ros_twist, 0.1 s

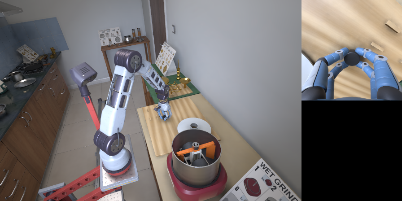R 674 276 32, 1 0 -100, -47 88 0, 15, tips 20 -14 144, 18 17 145, -18 15 145, -18 -14 145. Base. Camera 419 -671 870, 14 81 -56, 96 -25 -12

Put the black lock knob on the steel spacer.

twist: {linear: {x: -0.003, y: -0.004, z: 0.024}, angular: {x: 0.00, y: 0.00, z: 0.00}}
gripper: {position: 0.000}
thumb: {thumb_x: 0.000, thumb_y: 0.000, thumb_z: 0.000}
index: {index_x: 0.000, index_y: 0.000, index_z: 0.000}
middle: {middle_x: 0.000, middle_y: 0.000, middle_z: 0.000}
ring: {ring_x: 0.000, ring_y: 0.000, ring_z: 0.000}
cmd_vel: {linear: {x: 0.000, y: 0.000}, angular: {z: 0.00}}
